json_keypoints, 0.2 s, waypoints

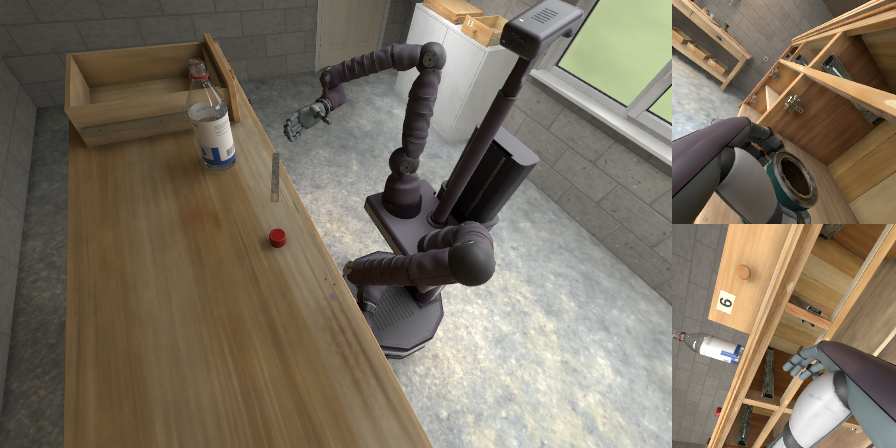R 417 -304 358, 34 93 15, 92 -29 -26, 114, tips 15 -24 137, 21 109 141, 4 109 141, -13 110 136, -28 111 118. L 592 318 82, 97 18 -18, 19 -98 1, 63, tips 15 -2 140, 20 -79 140, 4 -80 141, -13 -81 136, -27 -76 121. Camera 770 497 973, -34 -52 -79, -90 43 10
{"right": {"points": [376.3, -415.9, 339.5, 355.1, -284.8, 375.1, 478.5, -323.9, 340.0], "thumb": [15.1, -24.4, 137.4], "index": [21.1, 109.2, 140.6], "middle": [3.9, 109.5, 140.5], "ring": [-12.6, 110.0, 135.9], "little": [-28.1, 111.1, 118.2]}, "left": {"points": [476.0, 296.4, 103.7, 599.6, 277.5, 82.0, 584.2, 359.1, 81.6], "thumb": [14.8, -1.7, 140.0], "index": [20.4, -79.2, 140.4], "middle": [3.9, -80.2, 140.7], "ring": [-12.7, -81.1, 135.6], "little": [-27.4, -75.8, 120.7]}}

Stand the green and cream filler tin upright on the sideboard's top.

{"right": {"points": [376.3, -416.0, 339.5, 355.1, -284.9, 375.1, 478.6, -324.1, 340.1]}, "left": {"points": [432.4, 298.9, 129.1, 555.0, 291.2, 107.1, 540.2, 357.5, 107.0], "thumb": [15.3, -21.3, 138.9], "index": [20.1, -67.8, 138.4], "middle": [4.2, -72.9, 139.3], "ring": [-12.5, -78.3, 135.2], "little": [-27.4, -75.5, 120.7]}}
